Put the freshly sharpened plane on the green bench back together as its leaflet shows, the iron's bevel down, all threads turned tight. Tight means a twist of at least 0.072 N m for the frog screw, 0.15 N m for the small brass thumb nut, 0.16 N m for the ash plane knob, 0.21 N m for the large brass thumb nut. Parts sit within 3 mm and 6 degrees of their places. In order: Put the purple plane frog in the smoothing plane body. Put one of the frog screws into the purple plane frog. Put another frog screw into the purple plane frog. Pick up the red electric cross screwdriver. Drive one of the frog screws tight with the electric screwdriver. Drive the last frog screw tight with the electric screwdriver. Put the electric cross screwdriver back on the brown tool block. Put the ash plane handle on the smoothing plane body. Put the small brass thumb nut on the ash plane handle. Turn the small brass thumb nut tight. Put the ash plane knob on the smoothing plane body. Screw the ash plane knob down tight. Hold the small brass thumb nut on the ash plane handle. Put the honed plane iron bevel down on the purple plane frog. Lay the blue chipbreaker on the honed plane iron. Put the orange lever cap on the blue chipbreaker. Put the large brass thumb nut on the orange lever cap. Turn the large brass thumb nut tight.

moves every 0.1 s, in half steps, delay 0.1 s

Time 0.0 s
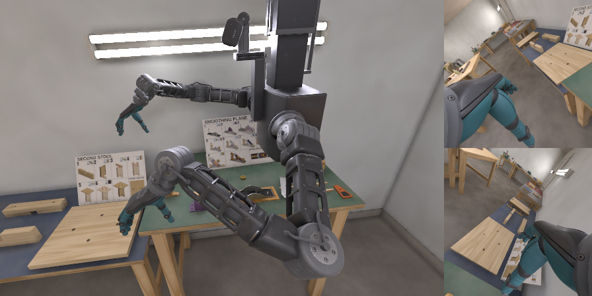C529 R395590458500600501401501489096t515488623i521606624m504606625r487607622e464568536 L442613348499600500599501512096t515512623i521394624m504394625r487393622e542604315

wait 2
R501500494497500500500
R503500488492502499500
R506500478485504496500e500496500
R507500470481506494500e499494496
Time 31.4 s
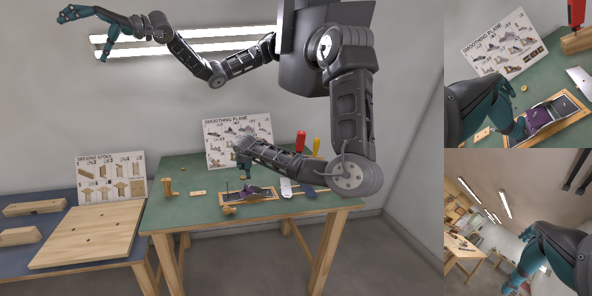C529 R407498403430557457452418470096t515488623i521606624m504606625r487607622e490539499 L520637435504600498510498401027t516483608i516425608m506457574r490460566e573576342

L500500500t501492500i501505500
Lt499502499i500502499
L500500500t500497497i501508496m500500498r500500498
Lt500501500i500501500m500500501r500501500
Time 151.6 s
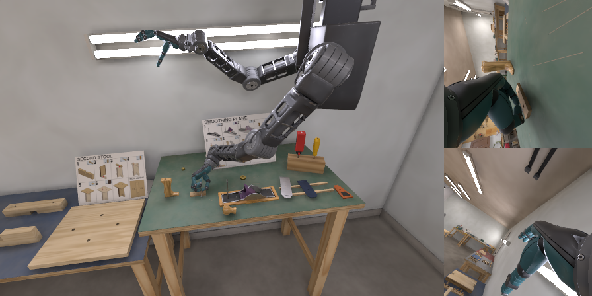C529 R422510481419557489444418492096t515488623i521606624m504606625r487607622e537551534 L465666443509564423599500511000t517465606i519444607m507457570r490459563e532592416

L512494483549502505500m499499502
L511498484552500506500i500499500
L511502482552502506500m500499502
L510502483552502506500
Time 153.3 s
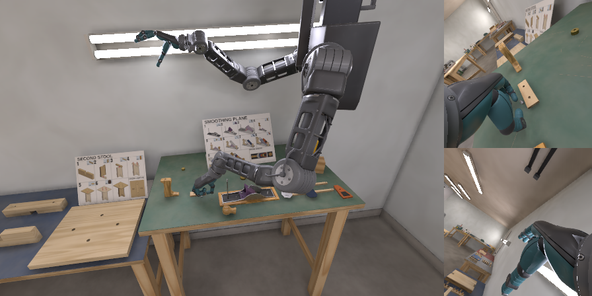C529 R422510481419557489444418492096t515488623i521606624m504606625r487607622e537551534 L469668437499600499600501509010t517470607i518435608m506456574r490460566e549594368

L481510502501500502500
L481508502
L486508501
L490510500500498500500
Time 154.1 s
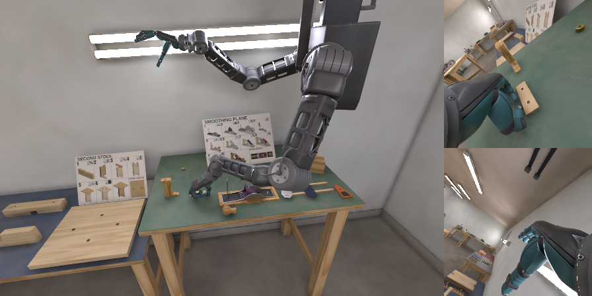C529 R422510481419557489444418492096t515488623i521606624m504606625r487607622e537551534 L465671438499600499600502510010t517470607i518435608m506456574r490460566e547595372

hold
L500502500
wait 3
Lt500495500i500505500
hold
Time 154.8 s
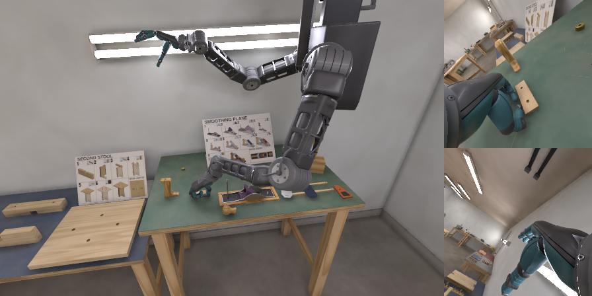C529 R422510481419557489444418492096t515488623i521606624m504606625r487607622e537551534 L465672437498600499600502510010t517470607i518435608m506456574r490460566e547595372

Li501505500
Li501506500
Lt500499500i501506500
Lt500498500i500506500
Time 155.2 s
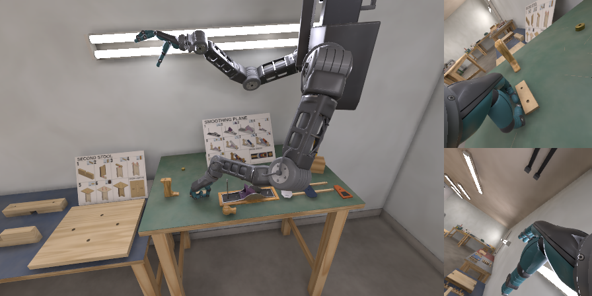C529 R422510481419557489444418492096t515488623i521606624m504606625r487607622e537551534 L465672437498600499600502510002t517466607i519442608m506456574r490460566e547595372

Lt500497499i500505499
hold
Lt500500499m500500499
Lt501499498i501503498m500500497r500500498
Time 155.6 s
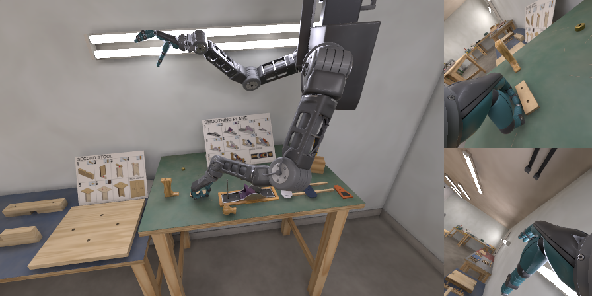C529 R422510481418557489444418492096t515488623i521606624m504606625r487607622e537551534 L465672437498600499600502510000t517464607i519446609m506456574r490460566e547595372

Lt501498498i501503498r500500497
Lm500500497r500500497
Lt500497499m500500497r500500497
hold
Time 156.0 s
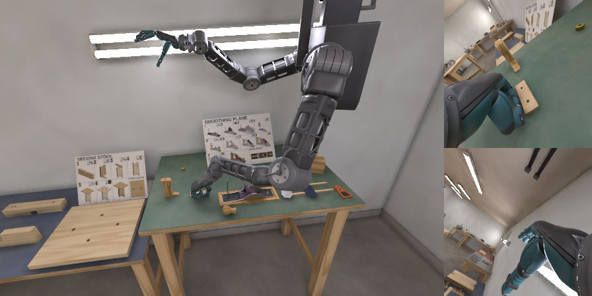C529 R422510481419557489444418492096t515488623i521606624m504606625r487607622e537551534 L465672437498600499600502510000t518465606i519447608m506456571r490460563e547595372

hold
hold
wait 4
L500498500
L500494497
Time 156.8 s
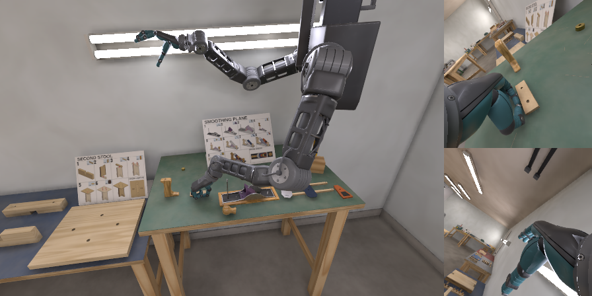C529 R422510481419557489444418492096t515488623i521606624m504606625r487607622e537551534 L465672437498600499600502510000t518465606i519447608m506456569r490460561e547595372

L500492493
L499490488m500500499r500499499
L498490487
L498492487
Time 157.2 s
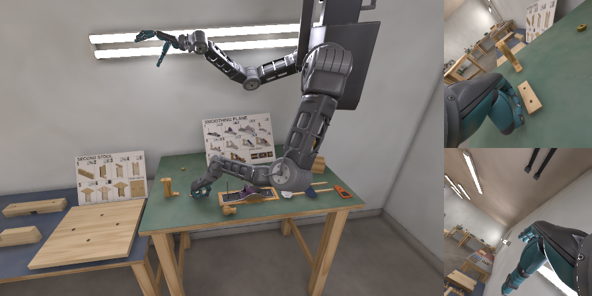C529 R422510481419557489444418492096t515488623i521606624m504606625r487607622e537551534 L465670436498600499600502510000t518465606i519447608m506456568r490459561e547595371

L498496491
hold
hold
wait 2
L498498494482500499500
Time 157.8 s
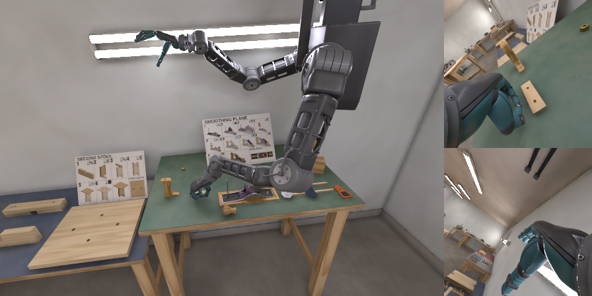C529 R422510481419557489444418492096t515488623i521606624m504606625r487607622e537551534 L464670434498600499600502510000t518465606i519447608m506456568r490459560e547594369

L494498489463502498500
L493498488455502497500
L495500486455500497500
L495500484455500497500
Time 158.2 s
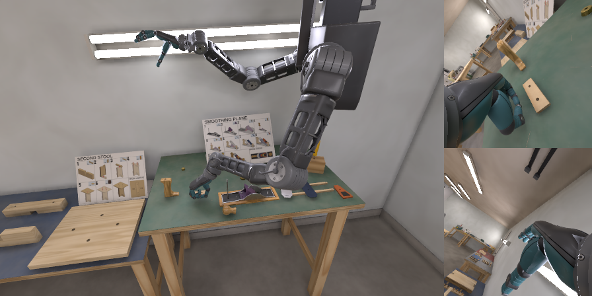C529 R422510481418557489444418492096t515488623i521606624m504606625r487607622e537551534 L464669432500598480600502509000t518465606i519447608m506456568r490459560e544595374

L493500488455502497500e468498547
L492500486454502495500
L494500485454500495500
L496502485454500495500
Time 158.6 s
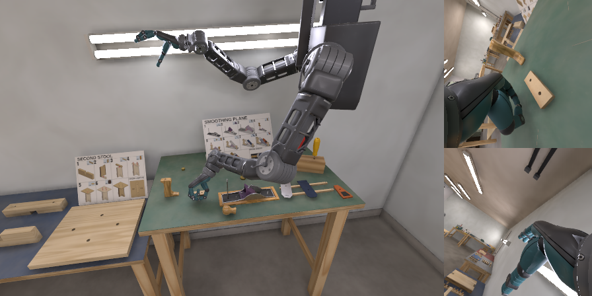C529 R422510481418557489444418492096t515488623i521606624m504606625r487607622e537551534 L462669428502587450600502507000t518465606i519447608m506456568r490459560e538595383

L496504485455500497500
L494504485458502497500
L495502486463502498500
L496500491473500498500
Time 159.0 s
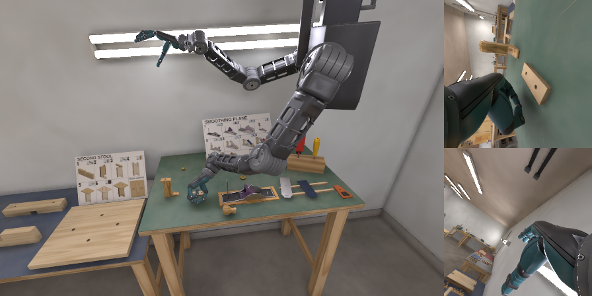C529 R422510481418557489444418492096t515488623i521606624m504606625r487607622e537551534 L462668424504567426600502507000t518465606i519447608m506456568r490459560e534595395

L499500496484500499500
hold
hold
hold
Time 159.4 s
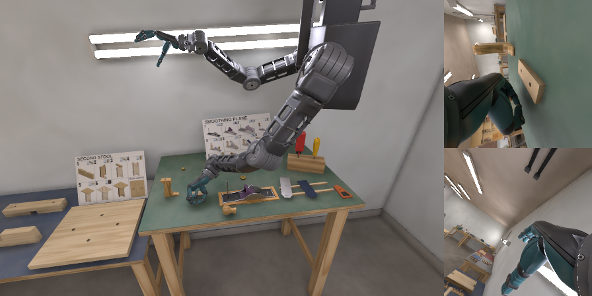C529 R422510481418557489444418492096t515488623i521606624m504606625r487607622e537551534 L461668422504557418600502506000t518465606i519447608m506456568r490459560e533594400

hold
hold
L500506500499500498500
L500510500500502497500
L500508503
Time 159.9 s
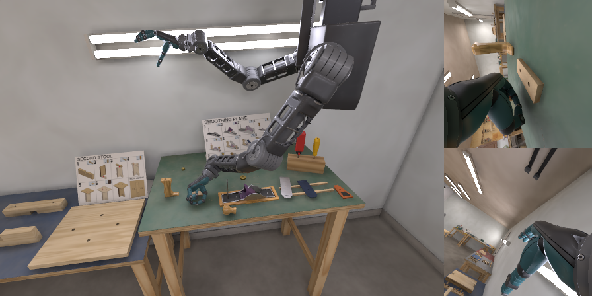C529 R422510481419557489444418492096t515488623i521606624m504606625r487607622e537551534 L461669422504556418600501506000t518465606i519447608m506456568r490459560e533594401

L501506502
L501504504
L499504506
L499504506
